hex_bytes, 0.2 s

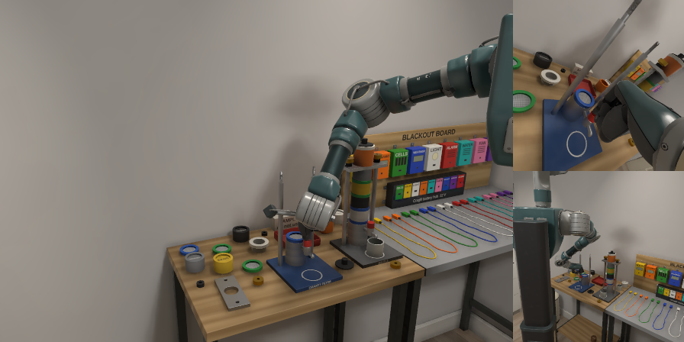R 132 479 964, 4 94 35, 13 -35 93, 0, tips 21 44 80, 17 50 125, 6 44 74, -10 40 66, -22 39 60. Base. Camera 595, 0 29 96, 100 1 0

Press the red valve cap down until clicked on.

7F87FA7FC800800800FFF8008008008057E67F18008008008008008008008008008057FE7FE
